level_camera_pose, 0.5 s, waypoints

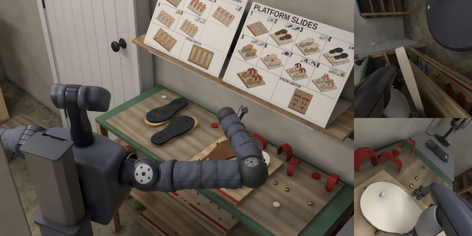R 264 1131 1238, 2 100 5, 80 2 -60, 91, tips 15 -6 125, 23 100 125, 6 99 125, -10 41 59, -22 41 54. L -320 1392 1373, 66 60 45, -48 -13 87, 47, tips 15 -4 125, 16 -86 126, 7 -45 62, -10 -43 56, -22 -42 51. Base. Camera 1991, -1 59 81, 100 1 0
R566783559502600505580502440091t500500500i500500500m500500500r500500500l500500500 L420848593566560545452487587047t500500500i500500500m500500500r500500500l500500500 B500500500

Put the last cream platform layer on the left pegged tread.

R576775562522586545596488475092t500499500m500501500r500500505l501499505 L407828599571559538462486592033t501489500i500510500r500501500l501500500 B500500499
